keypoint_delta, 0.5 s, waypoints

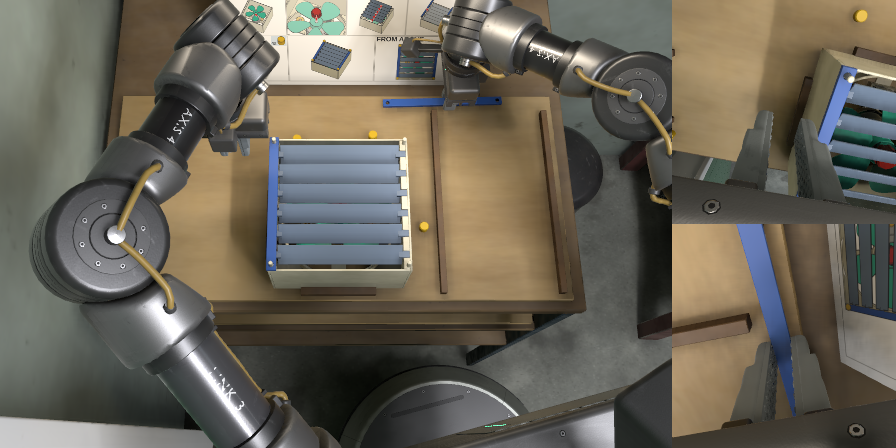R 211 1012 565, 0 100 0, -3 0 100, 13. L -133 848 395, 0 100 0, 100 0 1, 19. Base. Camera 1045, 1 95 31, 100 -1 0

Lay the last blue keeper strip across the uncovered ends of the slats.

R497376484507499515489499485 L500500500500500499500500499 B500500500
